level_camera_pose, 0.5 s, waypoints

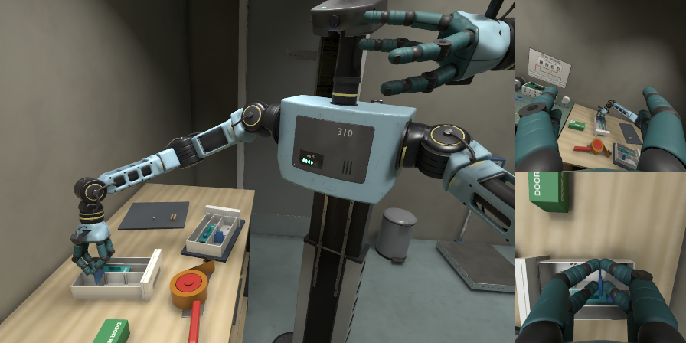R -437 574 656, 1 97 -25, -100 0 -5, 0, tips 19 -6 130, 19 7 130, -19 9 131, -19 -9 131. L 158 -12 398, -99 7 8, 5 -38 92, 112, tips 19 66 131, 19 -66 131, -19 -66 131, -19 66 131. Base. Camera 679, 1 37 93, 100 -4 0
R391643414501597475400500495000t500500500i500500500m500500500r500500500 L539497349401507508505462592112t500500500i500500500m500500500r500500500 B500500500

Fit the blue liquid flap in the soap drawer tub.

R391647414501597475400500495000t500502499i500496499m500495498r500505498
